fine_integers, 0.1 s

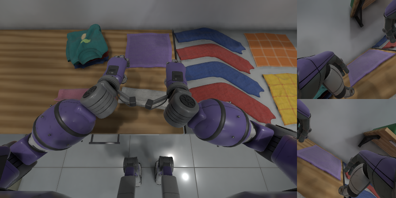R 441 -82 852, 49 -4 -87, 87 -8 49, 40, tips 15 19 125, 21 74 126, 4 74 126, -13 75 122. L 460 94 852, 48 -5 -88, -87 8 -48, 40, tips 14 -19 124, 21 -74 125, 4 -75 126, -13 -75 122. Base. Head 0 66. Camera 154 0 1262, 41 0 -91, 0 -100 0
44066,-8190,85240,20159,18350,4830,3994,1450,1949,12462,2137,7443,12550,402,7443,12555,-1285,7482,12204,46035,9387,85159,-18554,20412,-5294,4012,1446,-1945,12437,2109,-7447,12546,392,-7468,12557,-1297,-7517,12190,0,0,0,13,11499

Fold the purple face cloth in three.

46142,-8383,85080,20343,18946,4319,4092,1464,1928,12464,2133,7448,12548,406,7450,12552,-1285,7578,12204,47720,9295,84984,-19090,20545,-4705,4110,1456,-1924,12439,2106,-7453,12544,395,-7474,12554,-1293,-7523,12187,-8,1,0,14,11490
